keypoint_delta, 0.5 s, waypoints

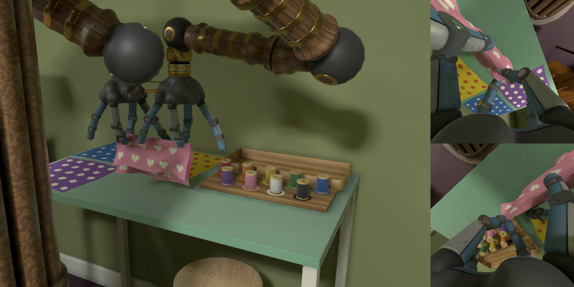R -92 288 1054, 0 100 0, 28 0 96, 0, tips 0 0 176, 116 0 177, 0 19 177, -116 0 177. L -260 300 1140, 0 100 0, -27 0 -96, 0, tips 0 10 179, 129 0 171, 0 -10 179, -116 0 177. Base. Camera 1232, 0 27 96, 100 0 0

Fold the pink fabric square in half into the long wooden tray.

R500494500499500497501500505t500510493i500500500m500482490r500500500 L501493501498500501498500501t500483490i501500499m500524485r500500500 B500500500
